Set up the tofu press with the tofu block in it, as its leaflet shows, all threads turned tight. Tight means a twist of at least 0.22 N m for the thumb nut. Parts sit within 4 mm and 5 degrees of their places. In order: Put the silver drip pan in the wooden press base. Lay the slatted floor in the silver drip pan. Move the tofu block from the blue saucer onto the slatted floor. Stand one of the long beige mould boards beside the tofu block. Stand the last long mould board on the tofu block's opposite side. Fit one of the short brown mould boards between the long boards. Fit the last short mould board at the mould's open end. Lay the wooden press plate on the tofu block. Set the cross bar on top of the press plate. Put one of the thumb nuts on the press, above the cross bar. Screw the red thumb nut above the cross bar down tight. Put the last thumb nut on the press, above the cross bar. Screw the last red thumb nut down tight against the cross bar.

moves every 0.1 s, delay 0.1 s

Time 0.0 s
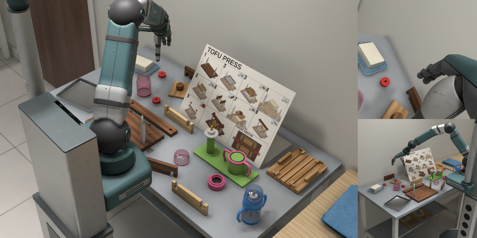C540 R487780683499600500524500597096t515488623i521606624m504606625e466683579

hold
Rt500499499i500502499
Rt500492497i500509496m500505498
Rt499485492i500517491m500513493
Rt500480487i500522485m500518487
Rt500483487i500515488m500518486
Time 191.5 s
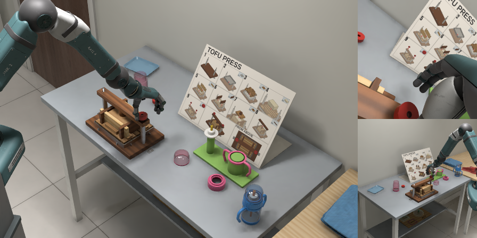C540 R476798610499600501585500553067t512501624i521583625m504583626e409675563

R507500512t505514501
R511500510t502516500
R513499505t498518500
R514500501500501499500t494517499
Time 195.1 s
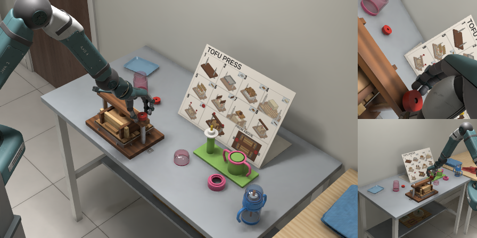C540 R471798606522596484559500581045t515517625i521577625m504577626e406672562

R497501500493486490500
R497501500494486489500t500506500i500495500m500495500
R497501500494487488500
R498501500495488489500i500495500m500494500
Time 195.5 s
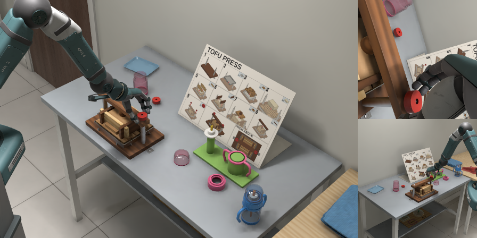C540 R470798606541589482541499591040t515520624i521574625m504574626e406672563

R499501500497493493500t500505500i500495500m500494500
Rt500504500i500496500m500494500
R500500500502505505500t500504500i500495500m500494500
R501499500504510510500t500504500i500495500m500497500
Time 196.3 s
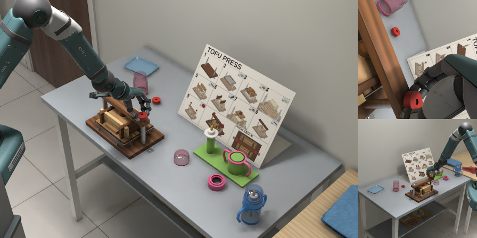C540 R471798606524596484557500582026t515527624i521567625m504568625e406672563

R503499499507514509500
R502499499507514508500
R502499498507514508500t502523493i500487496m500491497
R502499498508515507500t503526491i499485495m500490496
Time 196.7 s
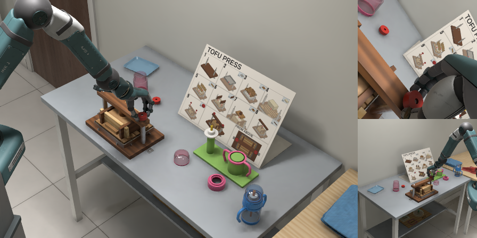C540 R471798606511599489571500571026t515526624i521567625m504567625e407672562

R502499498508515507500t502523493i499486496m500491497
R502499498508515506500t502525491i499485495m500490497
R501499498508515506500t503528490i499482494m500489497
R501499498509515505500
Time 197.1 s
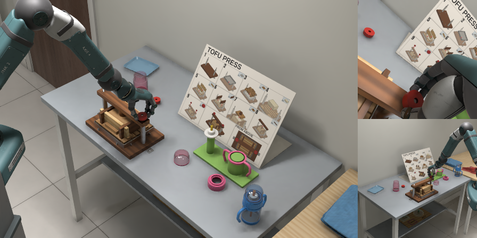C540 R471798606499600502586500551026t516527624i521567625m504567625e407672561

R501499497509515505500
R501499497509515504500
R501499497510514504500
R500499497510514503500t501522493i500487496m501492498
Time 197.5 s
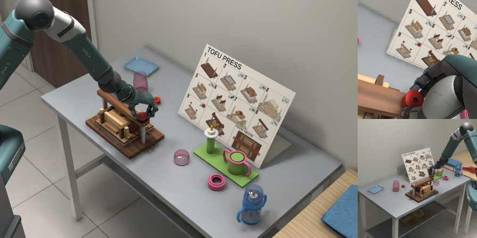C540 R471798606495599515594500533025t516527624i521567625m503567625e408672560

R500500497511514503500t500508498i500496499m500497499
R500500497511514502500t500499500i500501500m500501500
R500500498507509501500t501497500i499504500m500503500
R500500499501502501500t501496500i499505500m500505500
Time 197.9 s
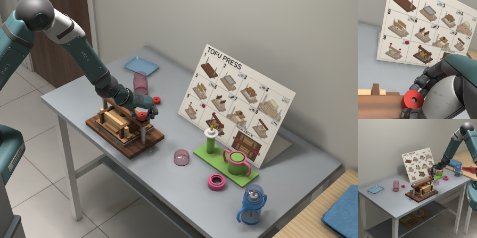C540 R471798605495595529599500516030t515524624i521569625m503568625e408673559

R500500501495494499500t501489500i499511500m500511500
R500499502491488498500t500491500i500509500
R500499502489486497500t499495500i500504500m501505500
R499500502489485497500
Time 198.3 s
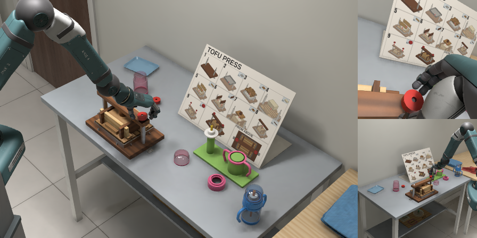C540 R471798605494598518595500530049t516515624i521579625m504579625e408672560

R499500502490485496500
R499500502490485496500
R499499502491485495500
R499500503491485494500
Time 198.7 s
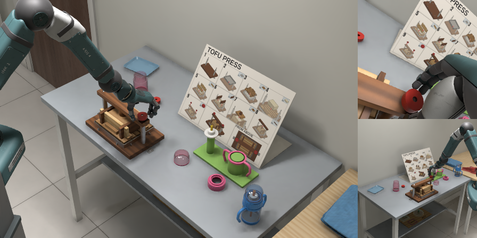C540 R471798606499600502586500551048t515516624i521578625m504578625e407672561

R498500502491485494500
R498500502492485494500
R498500501492485493500
R498500501492485493500
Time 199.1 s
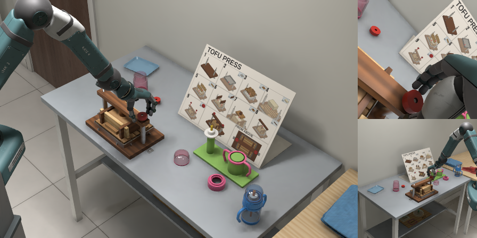C540 R471798606510599490572500569048t515516624i521578625m504578625e407672561

R498500501493486492500
R498501501493486491500
R498501501493486491500
R497501501493486490500t500507500i501495500m500496500
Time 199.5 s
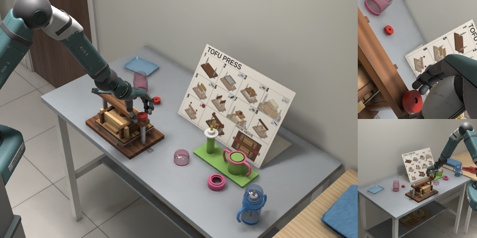C540 R471798606525595484556500583048t515516624i521578625m504578625e406672562

R497501500494486490500
R497501500494488490500i500495500m500496500
R499501500497493493500t500504500i500495500m500496500
Rt500504500i500495500m500496500
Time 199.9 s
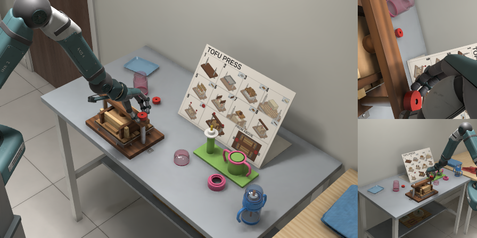C540 R470798606541589482541499591035t515523624i521572625m504573625e406672563

Ri500495500m500496500
Rt500504500i499500500m500496500
Rt500499500m500496501
Rm500499501
Rt501511497i500491498m500498499
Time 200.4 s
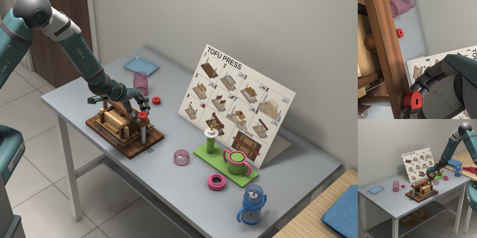C540 R471799606541589482541499591031t515524625i520570625m504569626e406673563

Rt502523493i500484496m500494497
R500500500500501501500t501519495i500487497
R501499500502505505500t502521494i500486496m500494498
R502498500504510509500
R502498500506513511500i499486496
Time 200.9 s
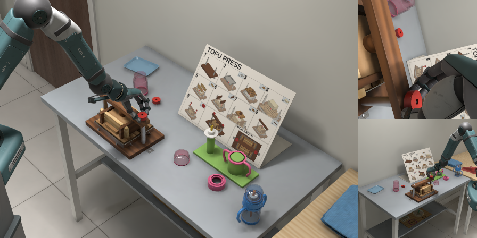C540 R471799606536592482546500589027t515527624i521568625m504568625e406672563

R502498499507514510500t503522493i499485496
R503498499507514509500t505525492i499483495m500493498
R503498499507515509500t506528490i499482494m500492497
R503498498507515509500t507530489i498481494
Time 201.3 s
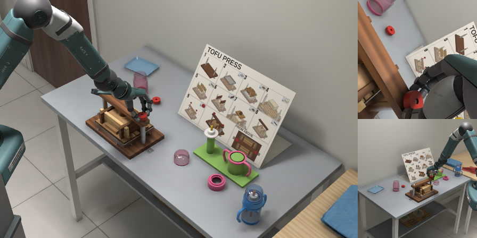C540 R471799606518597486563499578026t513526624i522567625m504567625e407672562

R502499498508515508500
R502499498508515507500
R502498498508515507500
R502499497509516506500
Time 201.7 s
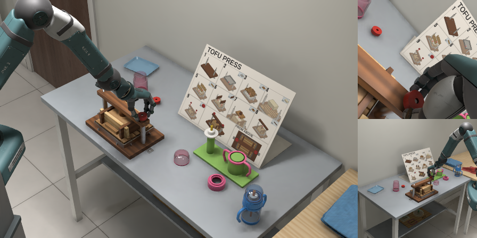C540 R471798606504600495579500562026t512527624i521568625m504567624e407673561

R502499497509516506500
R502499497509515505500t510530489i499481493
R502499497510515505500
R501499497510516504500
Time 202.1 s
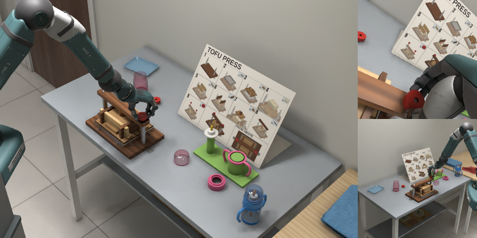C540 R471798606496600508591500542026t511527624i521567625m504568624e408673560

R501499496511516504500
R501499496511515503500t513530489
R501499496510514502500
R501499497507509502500
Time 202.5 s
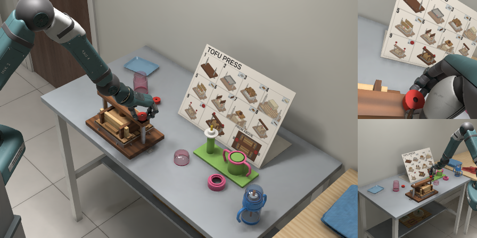C540 R471798606495597525598500521026t510527624i521567625m504568624e408673560

hold
hold
Rt506522492i499486495m501493498
Rt502508499i500495499m500498500
Rt500499500i500501500m500501500
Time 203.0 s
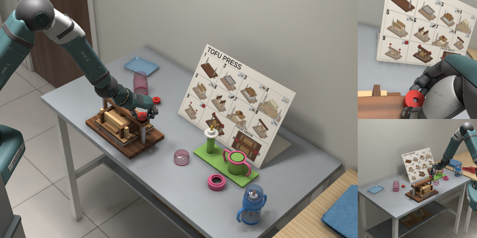C540 R471798606495595529599500516026t515527624i521567625m504569624e408673560

Rt500497500i500503500m500503500
Rt500496500i499505500m500505500
Rt500489500i499511500m500510501
Ri500510500m500506501
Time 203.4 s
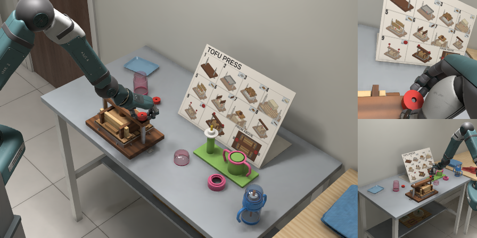C540 R471798605495595529599500516038t515521624i521573625m504575625e408672559

Rt500494500i500505500
hold
hold
Ri500499500
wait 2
R500500501496494499500
R500500502491488498500
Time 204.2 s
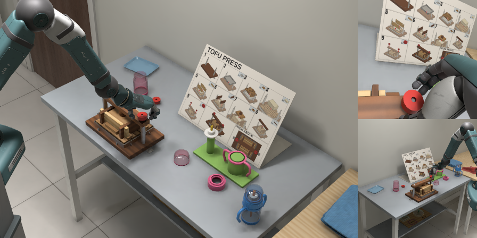C540 R471798605495596528599500517048t515515624i521578625m504578625e408672559

R500500502489486497500
R499500502490486497500
R499499502490486496500
R499499502490485496500
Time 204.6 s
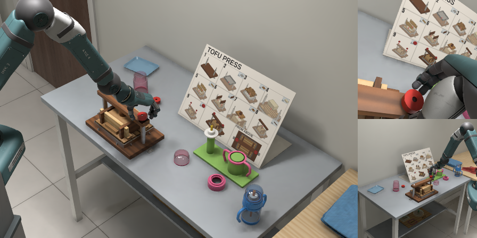C540 R471798606495599512593500537048t515515624i521578625m504578625e408672560

R499500502491486496500
R499500502492486495500
R498500502492485494500
R498500502492485494500
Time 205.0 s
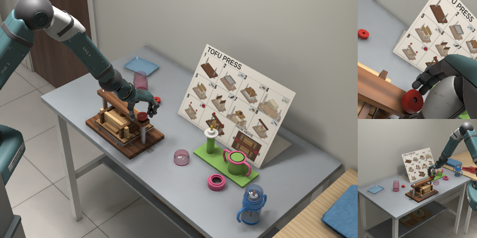C540 R471798606501600498583500556048t515515624i521578625m504578625e407672561

R499500501492486494500
R499500501492486493500
R498501501493486492500
R497501501493486492500
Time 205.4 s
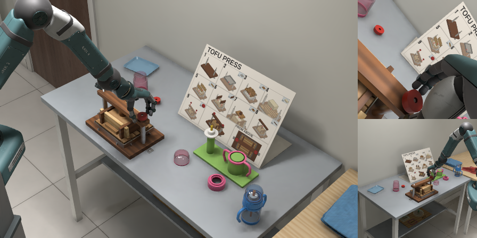C540 R471798606513598488568500573048t515515624i521578625m504578625e407672562

R497501501493486492500
R498500501493486491500t501505500i500495500m500495500
R498500501494487490500
R498501500495488490500t500505500i500495500m500495500
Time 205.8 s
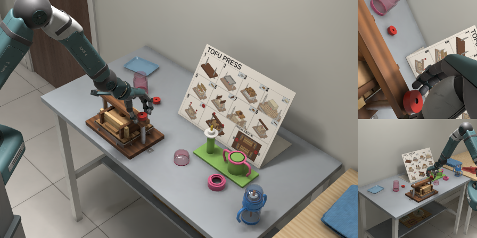C540 R471798606529594483552500586043t515517624i521575625m504575625e406672563

R498501500497493494500t500505500i500495500m500495500
Rt500504500i500495500m500495500
Rt500504500i500495500m500495500
R500500499500500500500t500504500i500498500m500495500
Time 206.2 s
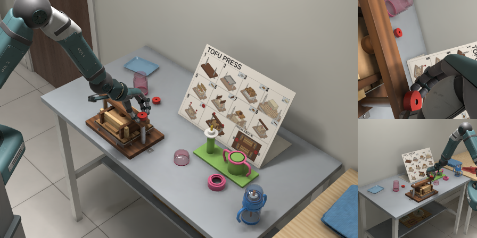C540 R470798606538591482544499590032t515523625i521570626m504569626e406672563

Rt500505500i501500500m500499500
Rt500501499i500498499m500499499
Rt501511497i500490498m501495498
Rt502522493i499482495m501490496
R500500500500501501500t503529490i499478493m501488496
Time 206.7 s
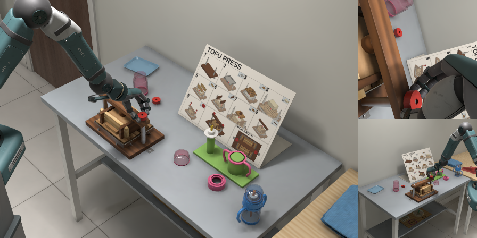C540 R471798606538591482544499590027t515526624i521568625m504567625e406672563

R501500500502505505500
R501499499504510508500t503529490m500489496
R502499499506513510500
R502499499507514510500
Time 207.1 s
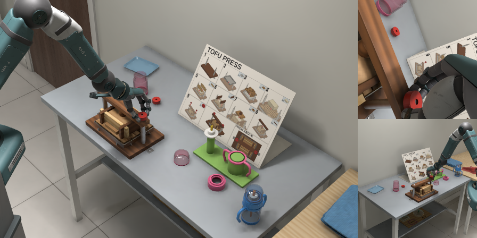C540 R471799606524596484557500582026t512526624i522567625m504567625e406672563

R502499498507514509500t506530489
R503499498507514508500
R503499497507515508500t510530489
R503499497507515508500
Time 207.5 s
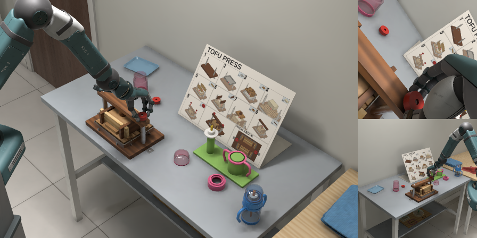C540 R471798606509599491573500568025t513527624i522565625m504568625e407672562

R503499497508515507500
R503499496508515506500
R503499496509515506500
R503499496509516505500
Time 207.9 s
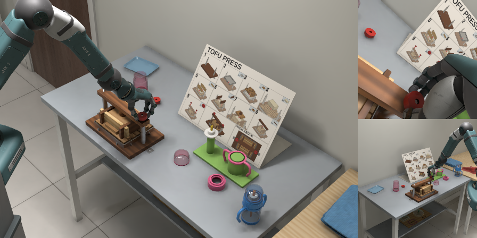C540 R471798607500600500584500554025t512527624i523564625m504568625e407673561

R503499495509516505500t511529489i498483494m501487496
R502499495509515505500
R502499495510515504500
R502500495511515503500
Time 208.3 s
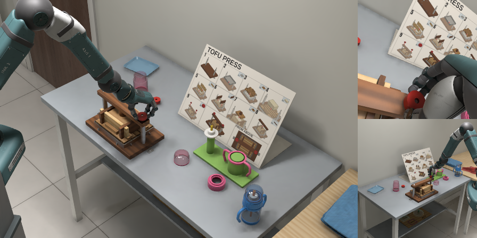C540 R471798606494599515594500534024t511527624i523564625m504568625e408672560

R502500494511515503500t513529489m500486495
R502500494510514503500
R501500495507509502500
hold
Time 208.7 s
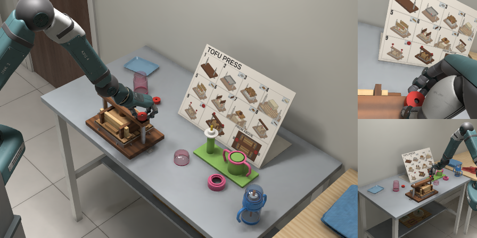C540 R471798607495596529598500518023t518528624i523563625m503568625e408673560

hold
Rt504521493i497488496m501490497
Rt501507498i499496499m500496499
Rt500499500i500501500m500501500
Rt500497500i501503500m500503500
Rt500495500i500504500m500505500
